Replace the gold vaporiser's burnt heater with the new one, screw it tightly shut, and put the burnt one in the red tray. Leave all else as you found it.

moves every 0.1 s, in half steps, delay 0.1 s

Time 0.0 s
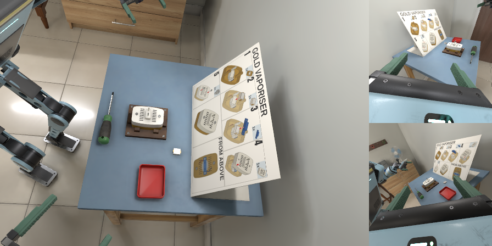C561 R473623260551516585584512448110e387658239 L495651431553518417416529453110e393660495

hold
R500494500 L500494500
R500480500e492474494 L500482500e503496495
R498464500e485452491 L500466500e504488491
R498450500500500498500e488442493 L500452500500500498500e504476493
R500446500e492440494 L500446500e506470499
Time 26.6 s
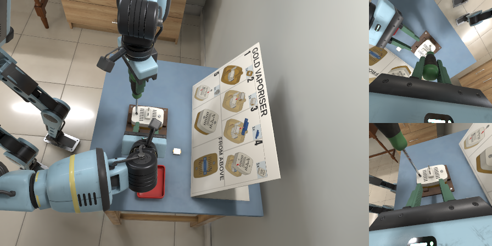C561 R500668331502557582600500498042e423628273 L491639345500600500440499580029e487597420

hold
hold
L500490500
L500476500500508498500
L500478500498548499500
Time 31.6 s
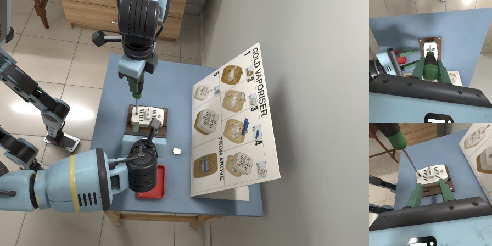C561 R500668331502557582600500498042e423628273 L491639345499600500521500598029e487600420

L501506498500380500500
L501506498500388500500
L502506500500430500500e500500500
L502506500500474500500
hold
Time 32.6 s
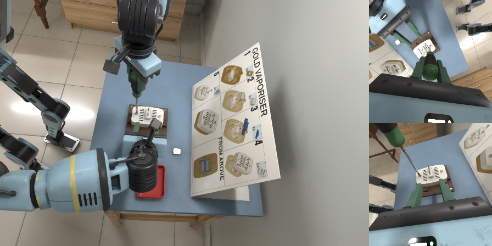C561 R500668331502557582600500498042e423628273 L491637345500600500433500574029e487597420

L499498502500612500500e500498500
L500498502500616500500
L500500502500616500500
L500500502500616500500
L503500503500618498500e500496502
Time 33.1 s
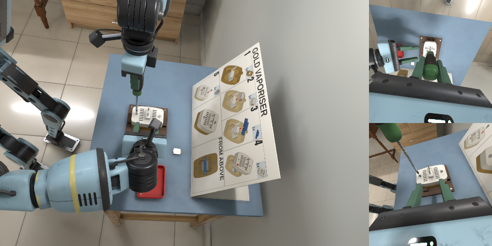C561 R500668331502557582600500498042e423628273 L491636345500600500524500597029e487596421

L503500503500618498500
L502500501500616500500
L502500500500618500500
L502500500500618500500e500496500
L502500500500616498500
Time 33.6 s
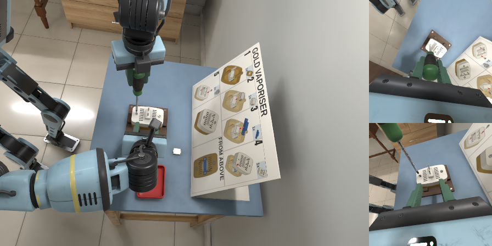C561 R500668331502557582600500498042e423628273 L491636346500600500597500523029e487596421

L504500499500616498500
L501500498500618500500
L501500498500618500500e500496498
L501500498500618500500
L501498498500618498500
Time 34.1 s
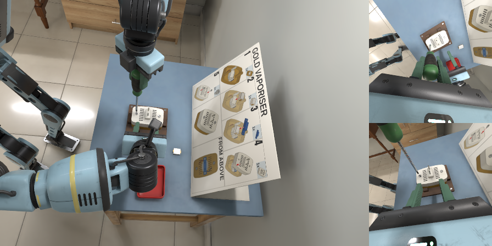C561 R500668331502557582600500498042e423628273 L492636345500600500566500425029e487596420

L500500498498616500500
L500500498500616500500e500496500
L500500498500618500500
L497498497500618498500
L497500497498610500500
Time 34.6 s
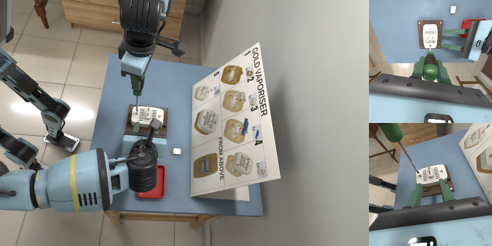C561 R500668331502557582600500498042e423628273 L492636345500600500463500407029e487596420

L500506498500570500500
L500512500
L500518500500504500500e500502502
L500522500500492500500
L500514502500452500500
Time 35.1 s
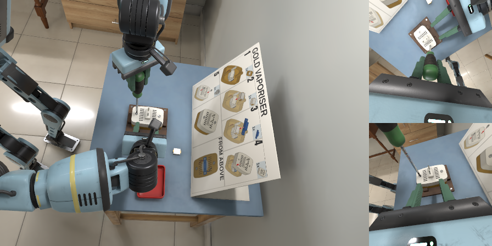C561 R500668331502557582600500498042e423628273 L492638344500600500421500438029e487597420

L502506501500408500500
L503506503500386500500
L503506503500382500500e500502502
L501506504500380500500
L500506502500380500500
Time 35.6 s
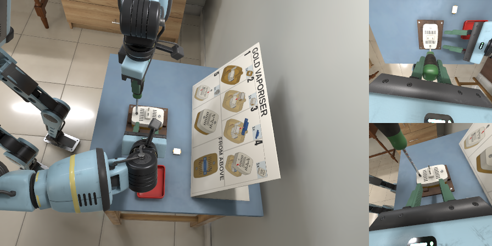C561 R500668331502557582600500498042e423628273 L492639345500600500487500401029e487598420

L500506502500380502500e500502502
L500506502500382502500
L499506502500382500500
L499506502500380500500
L498506500500380500500e499504504
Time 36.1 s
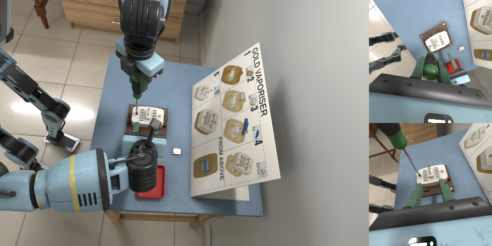C561 R500668331502557582600500498042e423628273 L492639345500600500582500443029e487599421

L498506500500380500500
L498506500500382500500
L498506500500382500500e500502502
L498506499500382500500
L500506498500382500500
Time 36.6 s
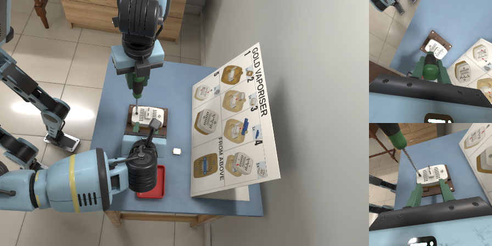C561 R499668331502557582600500498042e423628273 L491639346500600500588500547029e487599421

L500506498500380500500
L500506498500380500500e500502500
L500506498500380500500
L501506498500382500500
L501506498500382500500
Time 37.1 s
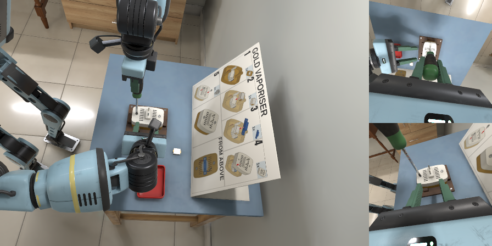C561 R500668331502557582600500498042e423628273 L491639345500600500500500600029e487600420

L501506498500388500500e500502498
L501506498500428500500
hold
hold
L500506500500498500500
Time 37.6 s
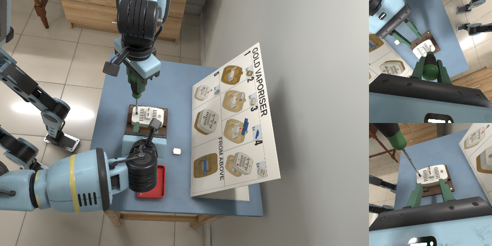C561 R500668331502557582600500498042e423628273 L491639345500600500432500573029e487600420

hold
hold
L502488500e501480504
L502474500500508500500e501464506
L500476502500548500500e501470504
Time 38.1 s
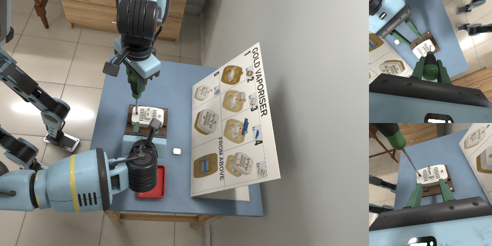C561 R500668331502557582600500498042e423628273 L491638345500600500431500573029e487599420

L499492502500592500500e500490502
L499498502500614500500e500498506
L500498502500616500500
L500498502500616500500
L500502502500616500500
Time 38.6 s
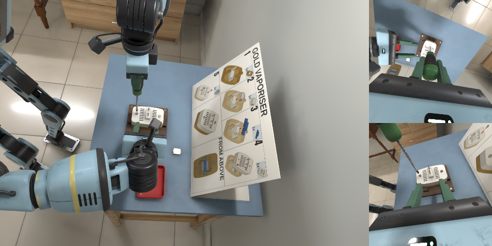C561 R500668331502557582600500498042e423628273 L491635345500600500503500600029e487595420

L503500503500618500500e500498502
L503500503500618500500
L502500501500618500500
L502500500500618500500e500498500
L502500500500616500500
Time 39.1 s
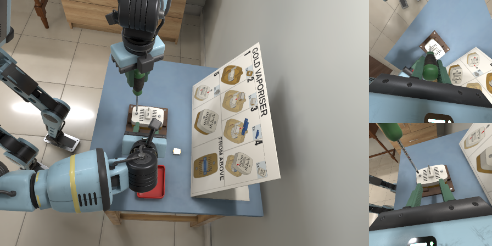C561 R500668331502557582600500498042e423628273 L491635346500600500594500534029e487596421

L504498499498616500500
L504498499498618500500
L502500500500618498500e500496500
L500500498500618498500
L501500498500618498500
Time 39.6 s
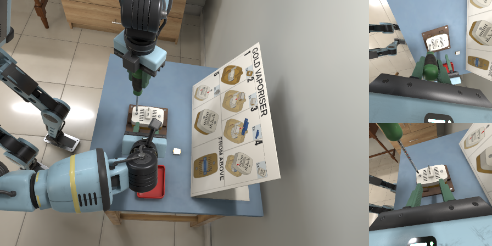C561 R500668331502557582600500498042e423628273 L492635346500600500581500441029e487596421

L501500496500616500500e500498498
L499500496500616500500
L500498498500618500500
L500500498498618500500
L500500498498616500500e500498500
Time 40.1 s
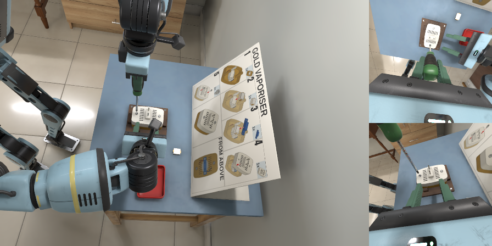C561 R500668331502557582600500498042e423628273 L492635345500600500484500401029e487596420

L498502499500610498500
L498504499500570498500
L498510500
L500518500
L502524500500492502500
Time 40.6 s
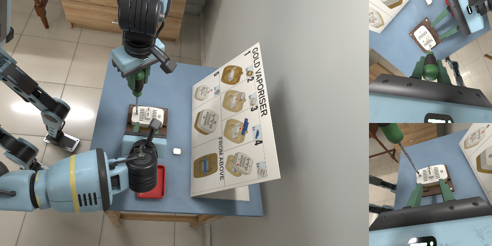C561 R500668331502557582600500498042e423628273 L492636344500600500422500438029e487596420

L502516500500452502500
L502506501500408500500e500500502
L500506502500386498500
L500506502500382500500
L502506501500382500500e500502502
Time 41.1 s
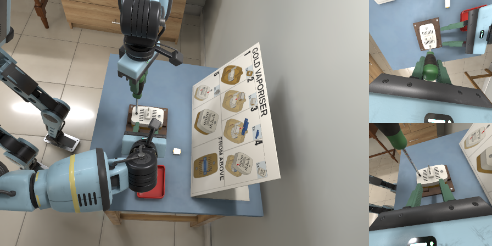C561 R499668331502557582600500498042e423628273 L492639345500600500466500406029e487598420

L502506501500382500500
L500506502500380500500
L500506502500380500500
L500506502500380500500e500500506
L499504502500382500500
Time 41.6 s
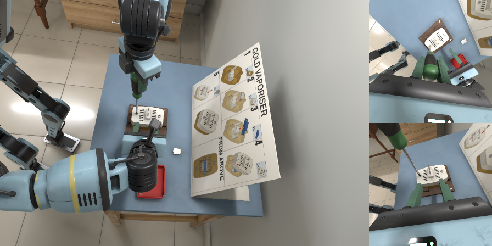C561 R500668331502557582600500498042e423628273 L492639345500600500568500427029e487599420

L498504500500382500500
L498504500500380500500
L498504500500380500500e500502502
L498504500500380500500
L498504499500382500500
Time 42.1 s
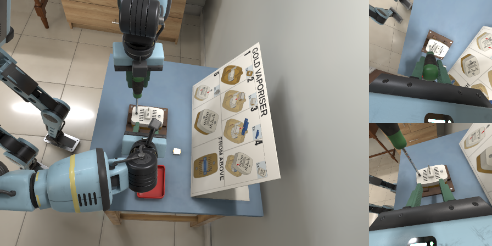C561 R500668331502557582600500498042e423628273 L491639346500600500596500527029e487599421

L500504498500382500500
L500504498500382500500e500500500
L500504498500380500500
L499504496500380500500
L501504496500382500500
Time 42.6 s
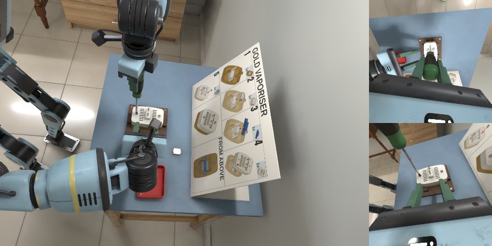C561 R500668331502557582600500498042e423628273 L491639345499600500521500598029e487599421

L501504496500382500500e500500498
L501504498500388500500
L501504498500428500500
hold
hold
